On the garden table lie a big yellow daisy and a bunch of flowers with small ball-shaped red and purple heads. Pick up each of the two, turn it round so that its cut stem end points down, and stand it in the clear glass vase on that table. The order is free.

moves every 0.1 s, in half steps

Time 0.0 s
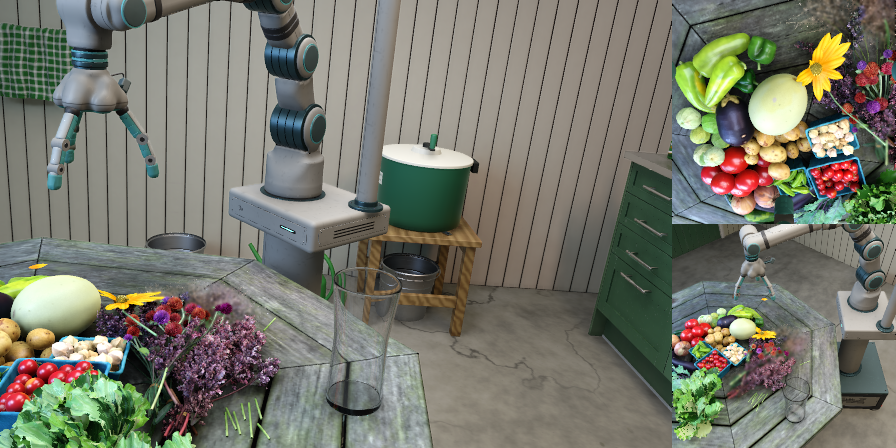C519 R402578531500600500571500430184t500394679i591553679m409553679e468491613

Rt500501500i499500500m501500500
R504504498497498501500t500512500i490494500m510494500
R511512497494496499500
R519520495489492499500t500510499i491495499m509495499
R526530492484488500500t500507499i491495499m509495499
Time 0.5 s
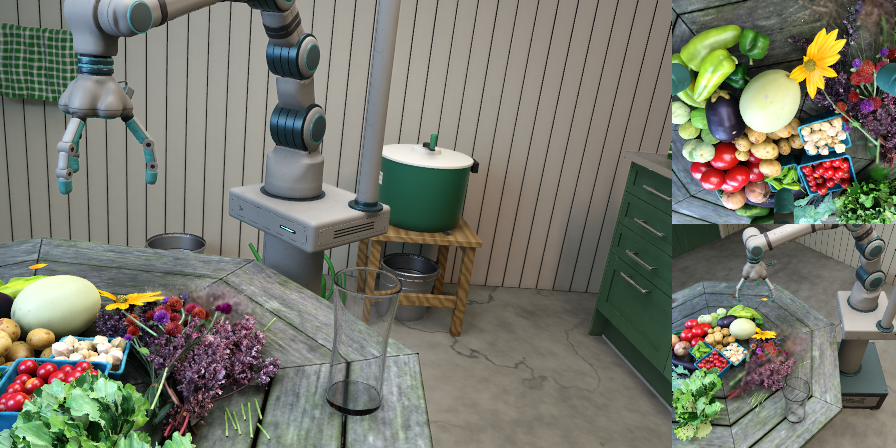C519 R405582530501600494574495433165t500407679i580546679m420546679e469490615

R532538488479486500500t500506500i490494500m510494500
R538546485476484498500t500506500i490494500m510494500
R544556484471480498500t500506500i489494500m511494500
R546564485470480499500t500507500i490494500m510494500
R546570485471480498500t500508500i490494500m510494500
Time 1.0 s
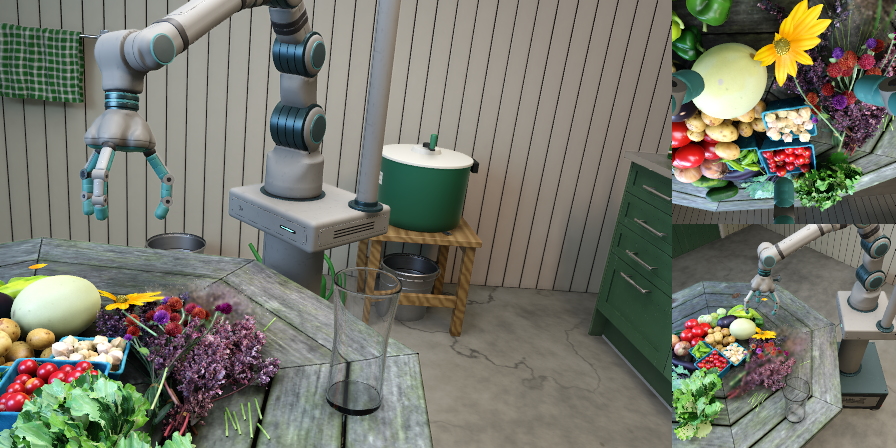C519 R416597525505595470584480450133t500418679i564537679m436537679e473488622

R543574485473482499500t500509500i490494500m511494500
R536570489476484498500t500509500i490494500m510494500
R531560490480486498500t500509500i490494500m510494500
R521546491485490498500t500509500i490494500m510494500
R515532495489494499500t500509500i490494500m510494500
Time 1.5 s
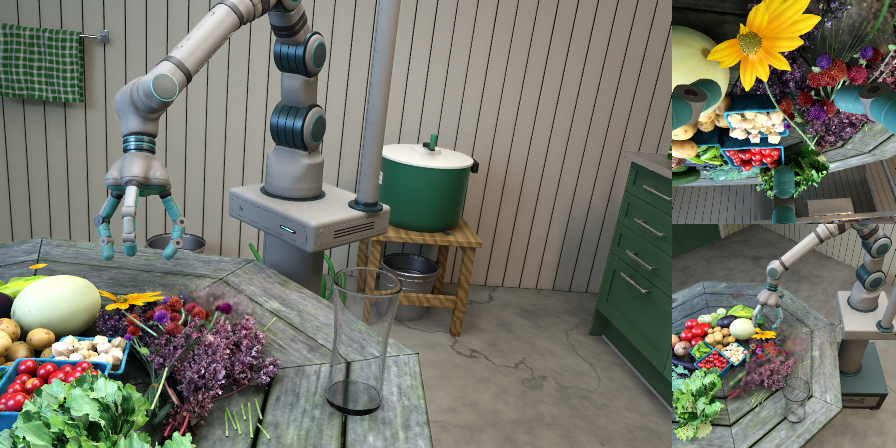C519 R425614521511588454589471466100t500433679i549528679m451528679e472490621

R508516498493496500500t500512500i490494500m510494500
R503506499t500512500i489494500m510494500
Rt500512500i489494500m511494500
Rt500512500i489494500m511494500
Rt500512500i489494500m511494500
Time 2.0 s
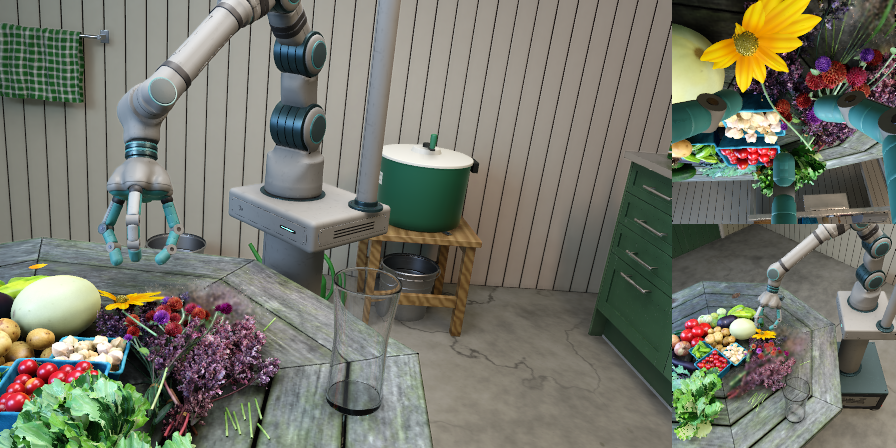C519 R426615521512587453590471468063t500452679i533519679m467519679e472490620

Rt500512500i489494500m511494500
R500500500t500512500i489494500m511494500
Rt500512500i489493500m511494500
Rt500512500i495497500m505497500
Rt500512500i495497499m505497499
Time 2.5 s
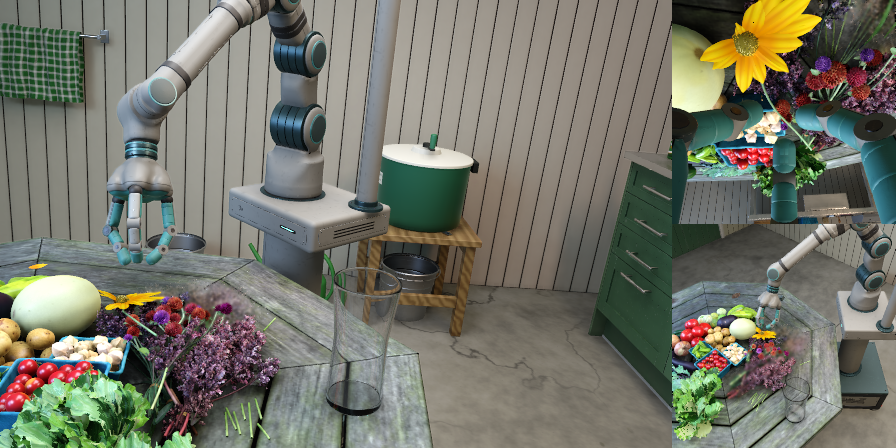C519 R426615521512587453590471468030t500471679i519511679m481512679e472490620

Rt500512500
Rt500505497i489494495m511494495
Rt500503500i499499500m501499500
R500502496500502500500t500506497i493496496m507496496
R500508488499504502500t500498501i502501501m498501501
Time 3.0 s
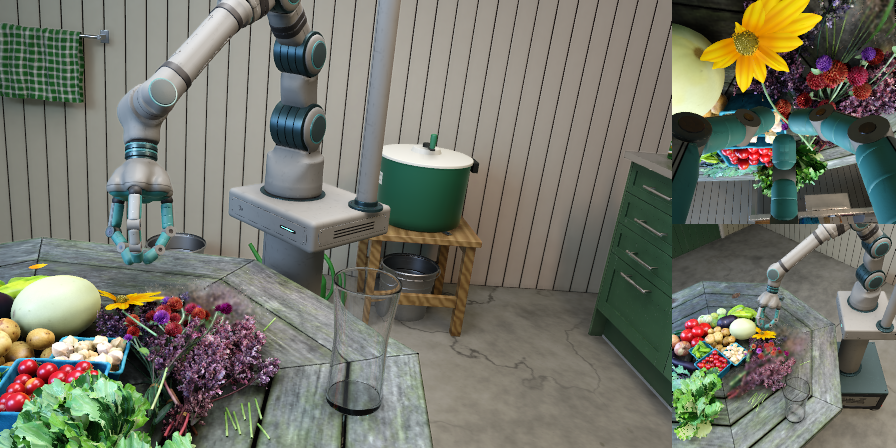C519 R426616520511587453590471467011t500482677i512507676m488507676e472490620

R500516477495506504500t500505497i492496496m508495496
R499524465493508508500t500499501i502501501m498501501
R497532457492510509500t500506498i495497497m505497497
R497538450491512511500t500509496i491495494m509495494
R498540451491512511500t500498502i506504503m494504503
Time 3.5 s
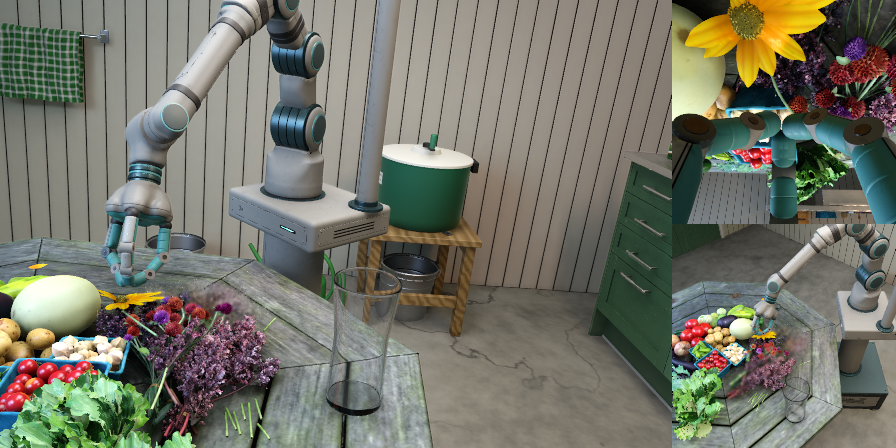C519 R425624508500585447589475461000t500488674i508504674m492504674e471494613

R498536460492512507500
R497534473494508506500
R499530486i504502502m496502502
R501526494
R499524497
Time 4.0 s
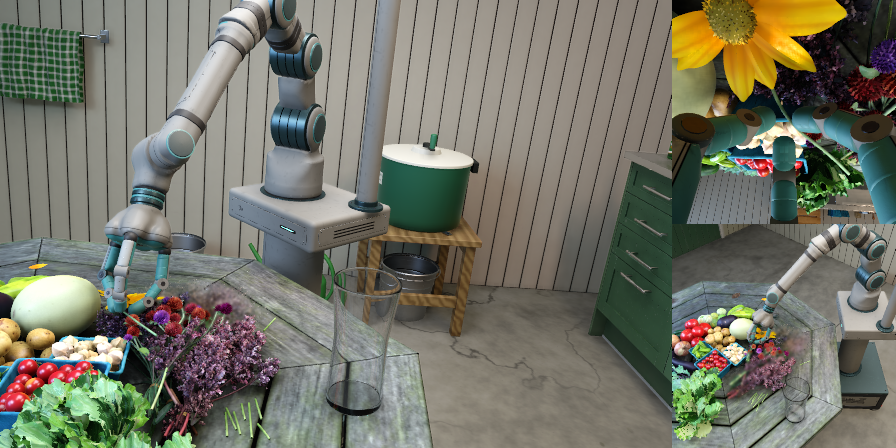C519 R424633503494583444588477457019t500481679i516510678m484510678e470499606

R499518497
R500508500
hold
hold
Rt500503500i498499500m502499500
Rt500505500i496498500m504498500
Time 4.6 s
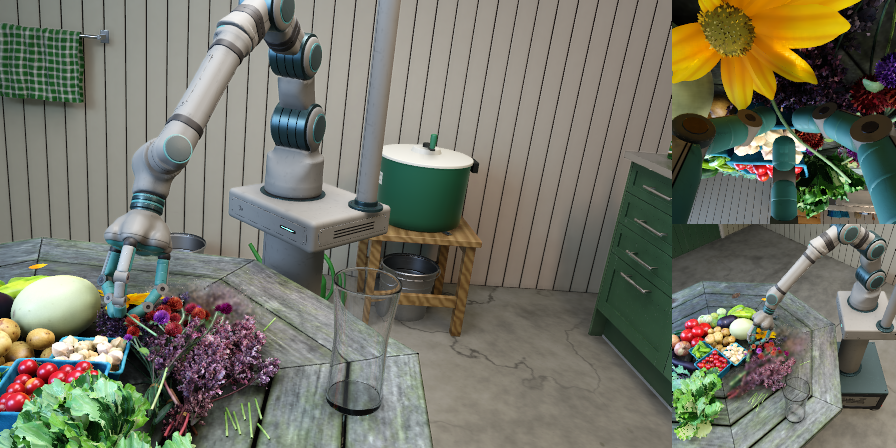C519 R424634503494583444588477457017t500482679i516509679m484509679e469501605

Rt500505500
Rt500505500i496498500m504498500
Rt500505500i496498500m504498500
Rt500505500i496498500m504497500
Rt500505500i496497500m504497500
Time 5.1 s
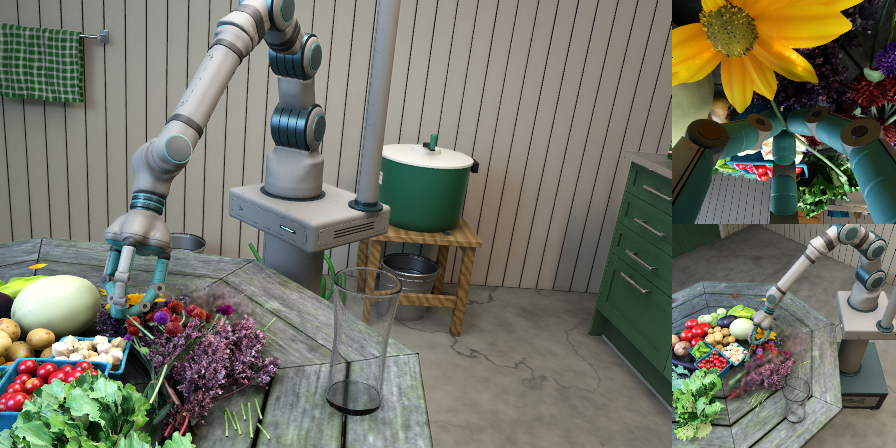C519 R424634503494583444588477457005t500489679i511507680m489506679e469500605

Rt500501499i498499499m502499499
Rt500503497i494496496m505497496
Rt500506496i490494493m509496494
Rt500508496i489493493m510495494
hold
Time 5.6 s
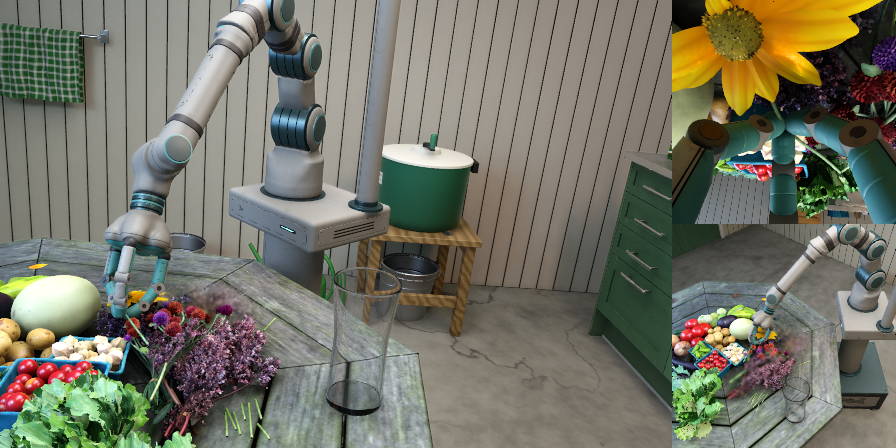C519 R424634503494583444588477457001t500491678i510506679m491505678e469500605

hold
R500486500m509497495
R500472500
R500458500
R500454500
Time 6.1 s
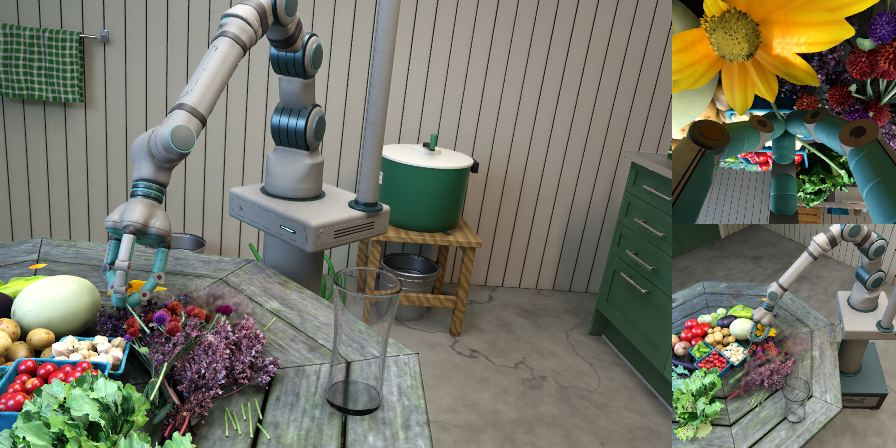C519 R424627503494583444588477458001t500491678i510506679m491505678e471498607

R500460500
R500472500
R500486500
R500496500
hold
hold
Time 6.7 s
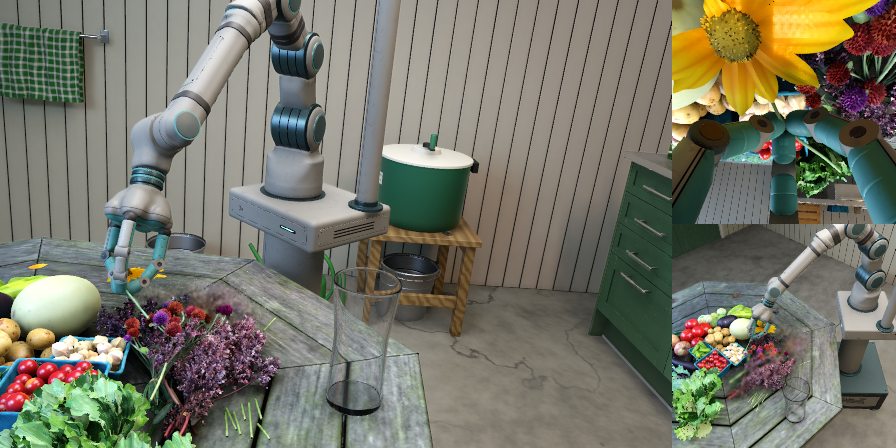C519 R424622503494583444588477457001t500491678i510506679m491505678e472495610

R508488498500496504500
R519476495500492507500
R533462491500488512500
R544456488500484516500
R550450485502480520500
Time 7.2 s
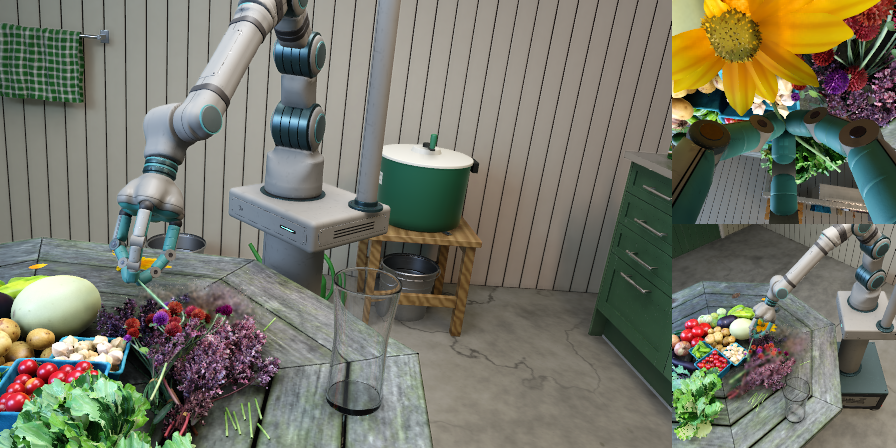C519 R430616501493582444592484464001t500491678i510506679m491505678e477492615

R556446483502476524500
R558446483501474526500
R560448484501474526500
R559448485501474526500
R557448484501474526500
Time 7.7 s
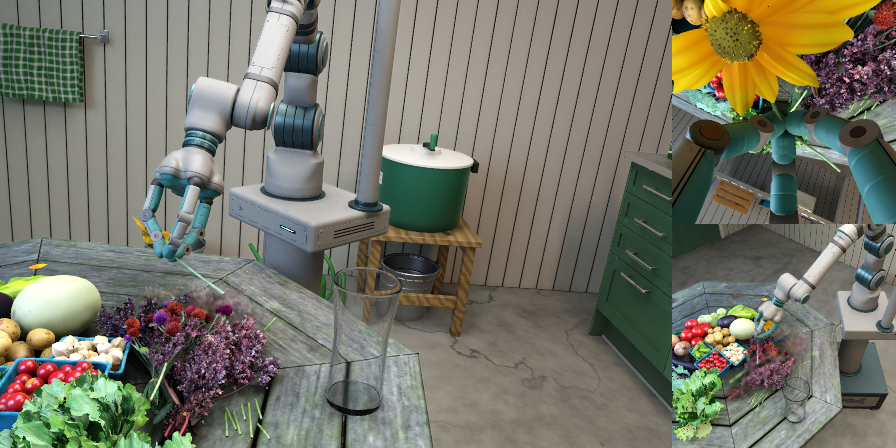C519 R447600496486581443599510489001t500491678i510506679m491505678e485487624

R558448483501474526500i489493492m509498495
R560448484503474527500
R559450485504472525500
R557450484502472524500
R558448483501474526500
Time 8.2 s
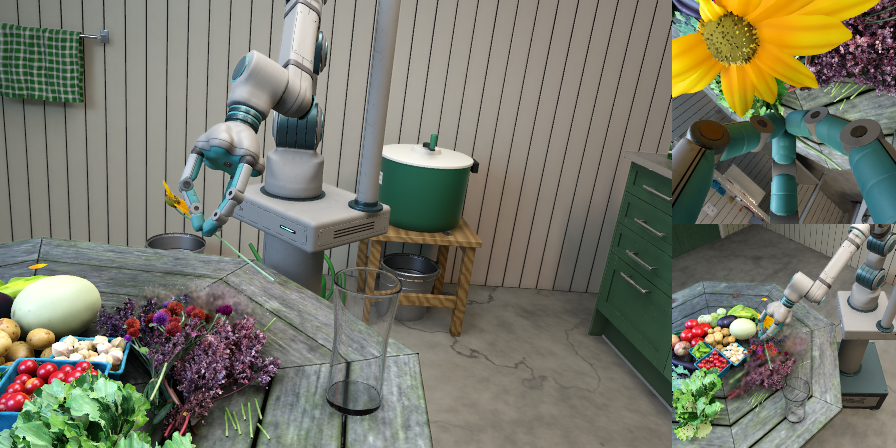C519 R463585492481578440593534515001t500491678i510506678m491505678e489485631

R560450484501474526500
R557448484502472524500
R557448484502472524500
R558448483501474526500
R558450483501474526500
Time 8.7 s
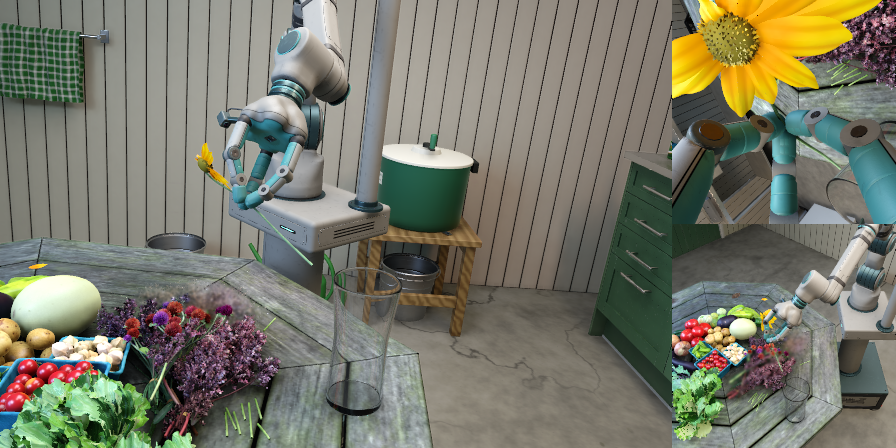C519 R479571487477574436574555537001t500491678i510506678m491505678e491484635

R560450484502474524500
R559450485502474524500
R557450484502472524500
R556456483501472526500
R556464483501474526500
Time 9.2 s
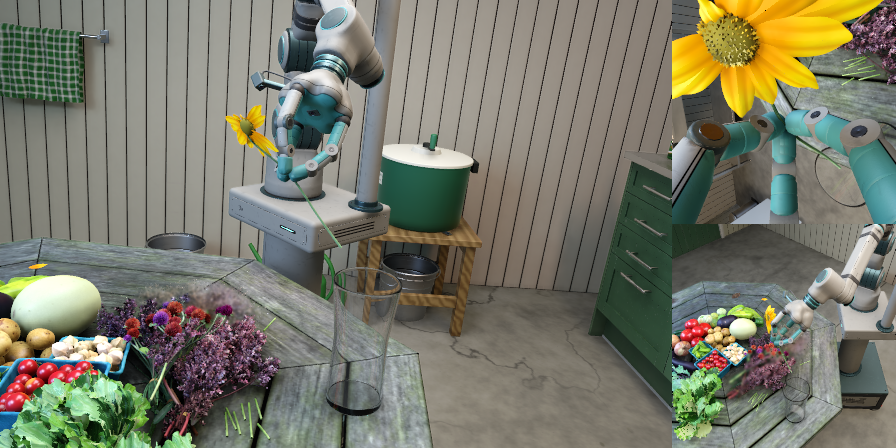C519 R496557483476569431546570554001t500491678i510506678m491505678e493483635

R557476484502474524500
R555486485502474524500
R555494485501474526500
R555502485501472526500
R552504486502472524500
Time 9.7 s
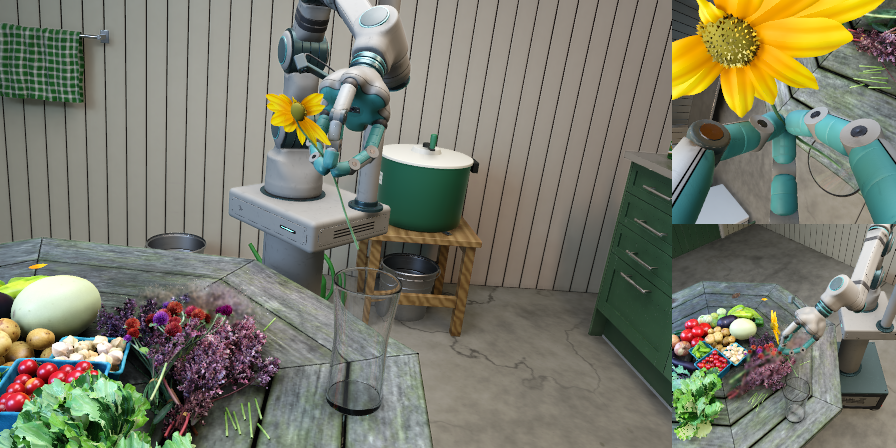C519 R511554478477565427512576564001t500491678i510506678m491505678e496484631

R552504486502474524500
R553502484501474526500
R552504486501474526500
R548504488500476523500
R543502490501478519500
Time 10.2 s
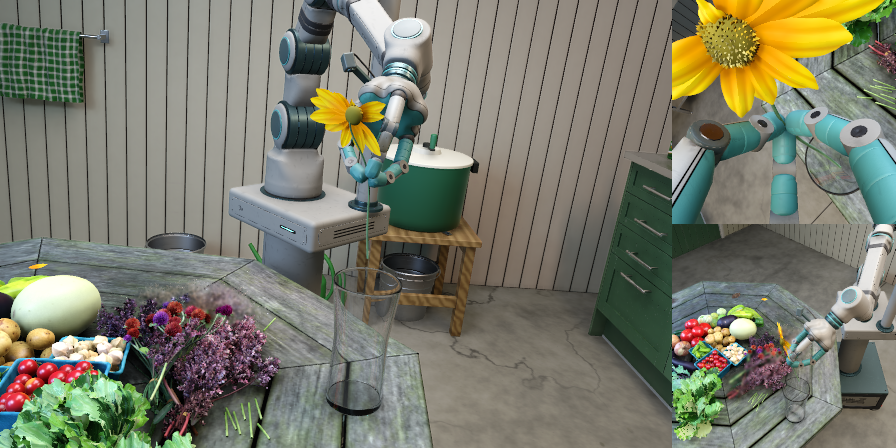C519 R524555475480561424481574564001t500491678i510506678m491505678e500486626

R534502489501482514500
R523500492500486512500
R516500496500490507500
R508500498
hold
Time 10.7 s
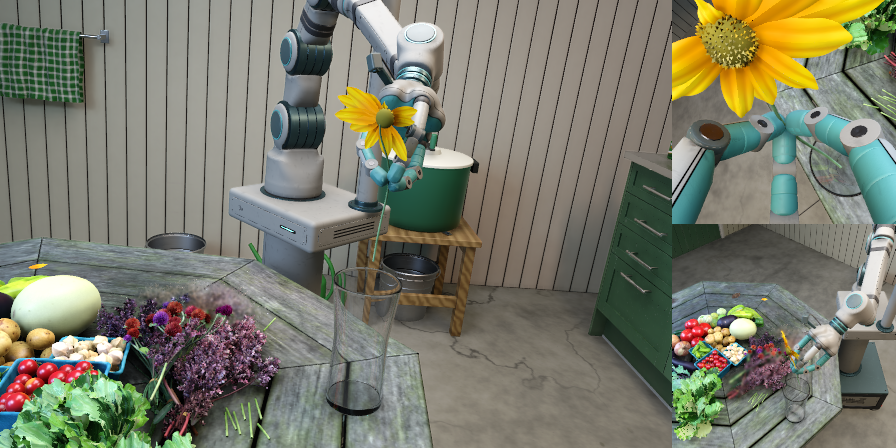C519 R532555472483560421464570561001t500491678i510506678m491505678e502487624

R500500500500500500500
hold
R500502500
R501512503
R500528504t501506497m508498496
R499546506
R500560509501502498500
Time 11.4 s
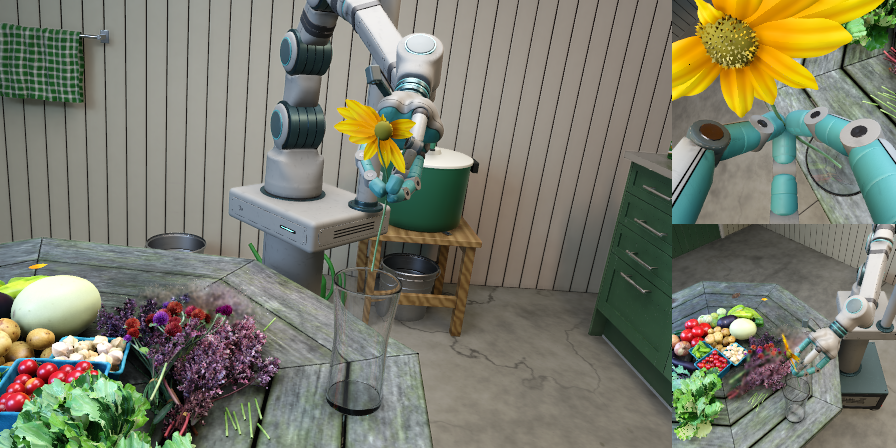C519 R532561473483560422464570561001t500491678i510506678m491505678e502487624

R500574512
R499584513501500498500
R500582512501500498500
R500568509501500498500
R500556509503500499500
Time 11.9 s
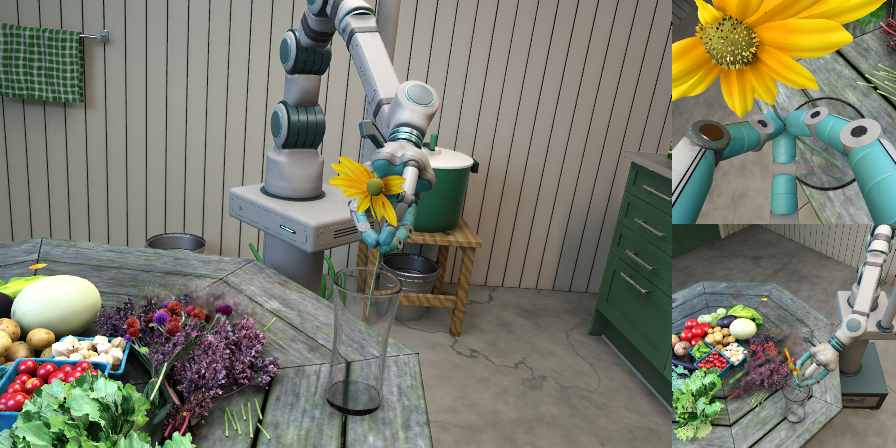C519 R532582476483561422466570563001t500491678i510506678m491506678e503491620

R500544507
R501534505501500498500
R500526504
R499514502
R499504502
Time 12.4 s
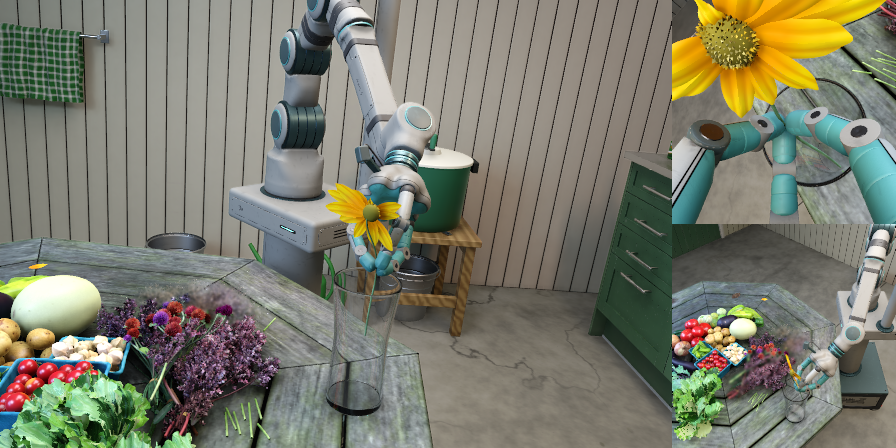C519 R532591478483562423466570563001t500491678i510506678m491506678e504493617

hold
hold
Rt501504497i492495495m506499497
Rt500501499i497498498m502500499
Rt500499500i501500500m499501500
Rt500497500i503501500m497502500
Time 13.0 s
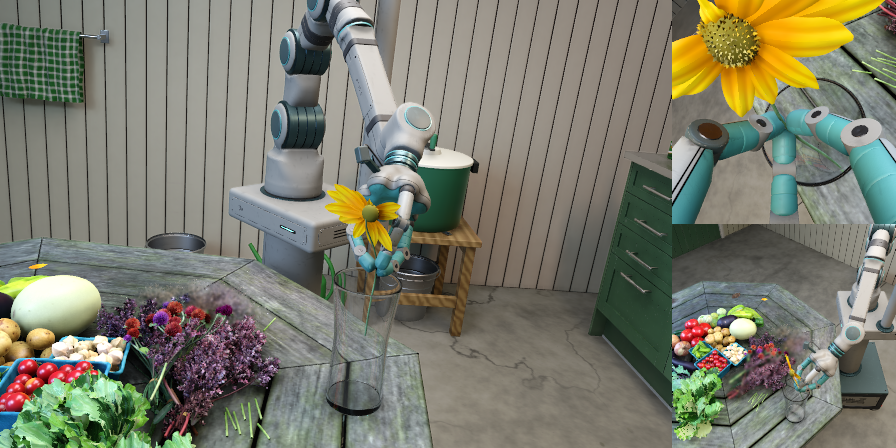C519 R532591478484562423466570563003t500490678i511506679m491506678e504493617

Rt500495500i504502500m496503500
Rt500491500i506503499m494504500
Rt500493501i504502500m495502501
Rt500496501i501501501
Ri500500501
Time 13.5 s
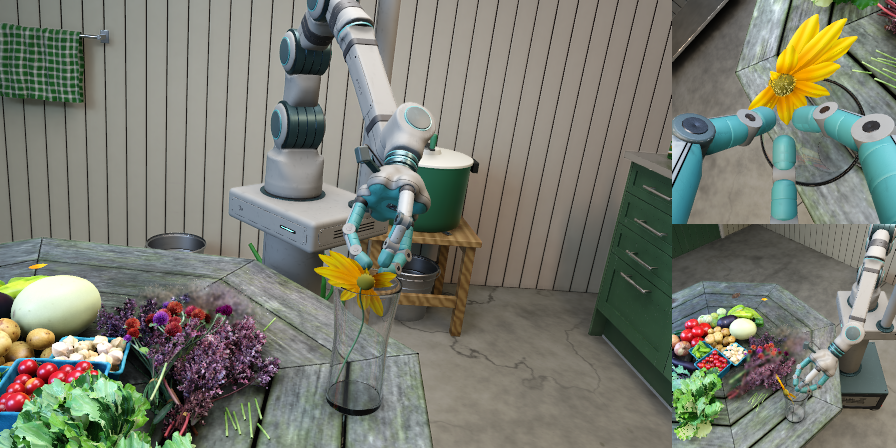C519 R532591478484562423466570563018t500481679i517509679m484509679e504493617

hold
hold
R503490511t500490500i508505500m491505500
R505480524
R507470536501502498500
R502468545502506497500m497502500
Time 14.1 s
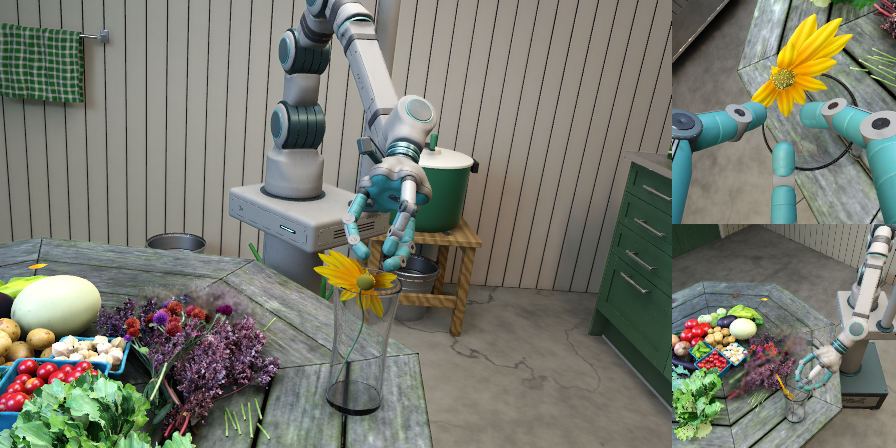C519 R533587483483562423467570564036t500472679i523514679m476514679e503491622

R484474544500514491500
R465488537501524487500
R454502529503528483500
R448506523502530480500
R447508520502532480500
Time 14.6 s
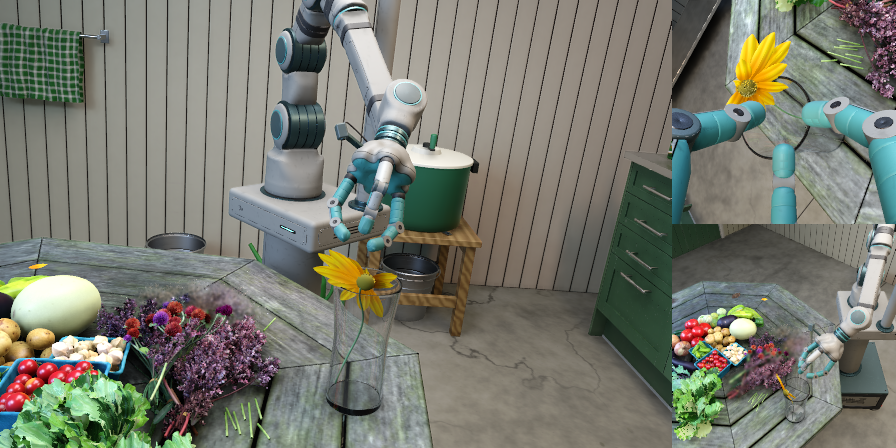C519 R523585492477565428491572569038t500471679i524514679m475514679e499488630

R448508519501532482500
R448508519503532483500
R448510519504530481500
R448510519502530480500
R448508519501532482500
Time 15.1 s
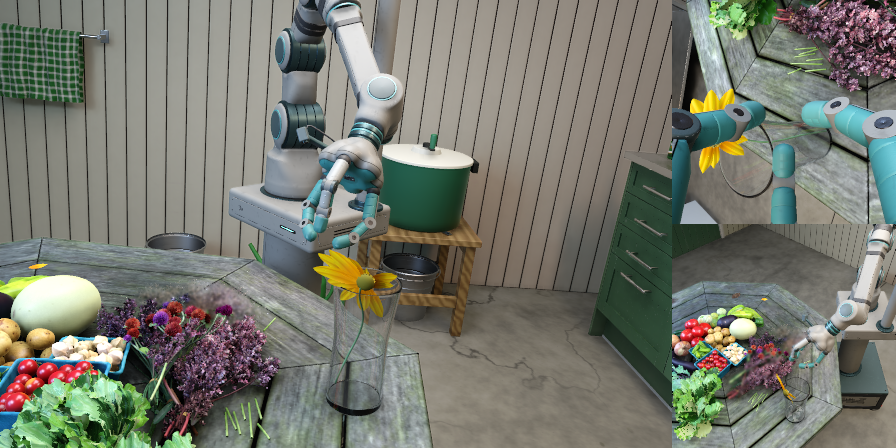C519 R508588498470572437525569568038t500471679i525514679m475514679e497487632

R448506519501532482500
R448508519501530482500
R446508518503530483500
R446508518504530481500
R448508519502532480500
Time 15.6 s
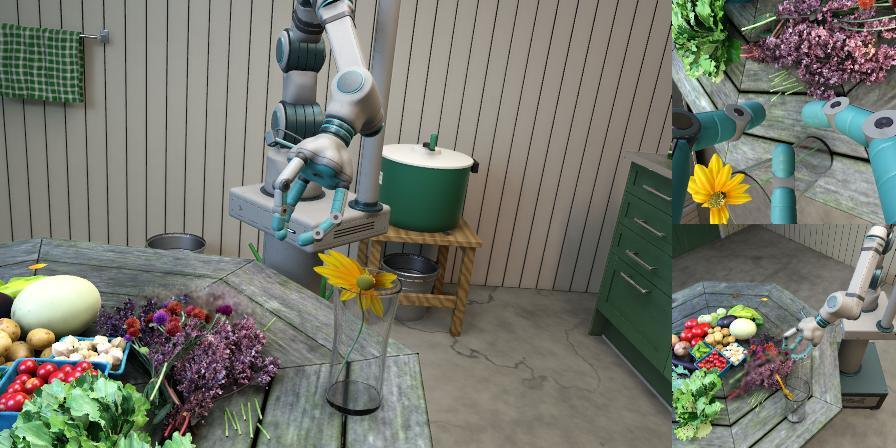C519 R493590503466579448555561557038t500471679i525514679m475514679e494486634

R448510519501532482500
R446514513503530483500
R445518508504530481500
R446524501502530480500
R446530497501530482500
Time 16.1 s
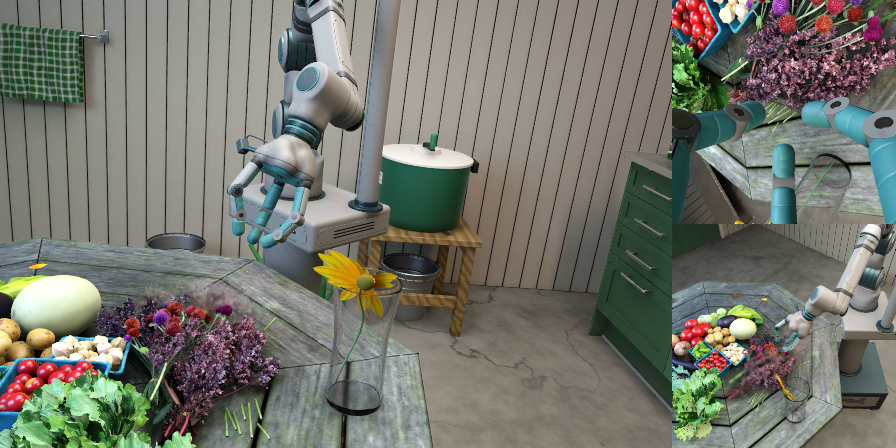C519 R478595507468586459580547537038t500471679i525514679m475514679e493486631

R444536493501530482500
R442538488501532482500
R442540488501532482500
R444540489501530482500
R445538487501530482500
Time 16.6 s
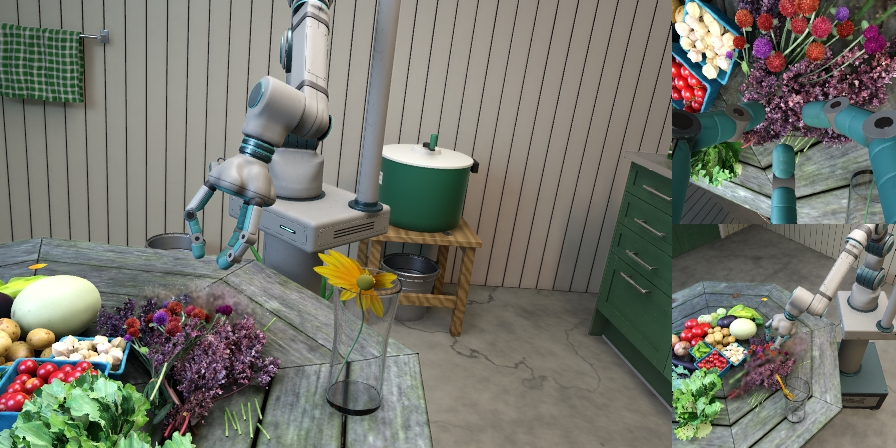C519 R463606504474592469595531511038t500471679i525514679m475514679e491489619

R443538486501530482500
R444538489501528482500
R449536489503526483500
R457530491501524487500
R465524494501520489500
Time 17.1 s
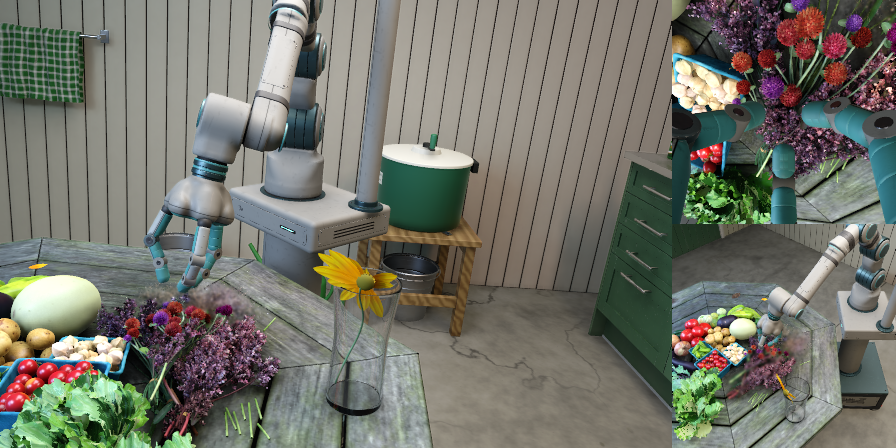C519 R449617501483596477598514486038t500471679i525514679m475514679e485495607

R473516494500514491500
R484512496500508496500
R492504498
hold
R500500500
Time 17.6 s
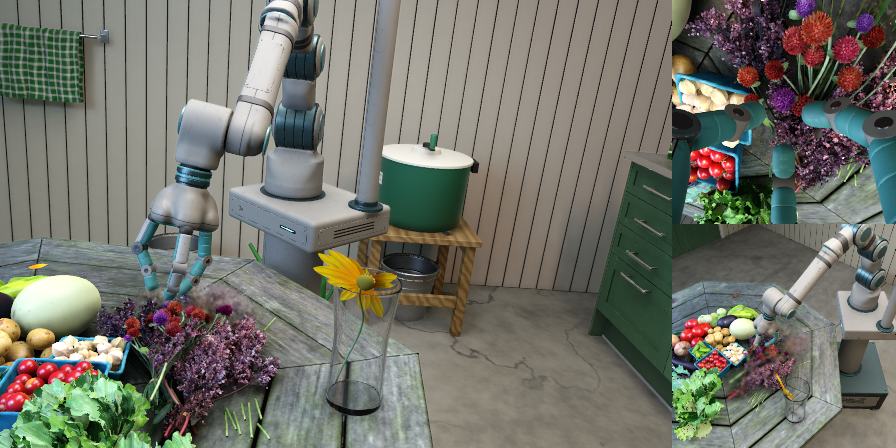C519 R445620500485597479597510479038t500471679i525514679m475514679e483497604

hold
R500502500498500499500
R497510501498500496500
R493520500495502493500
R490534497493502492500
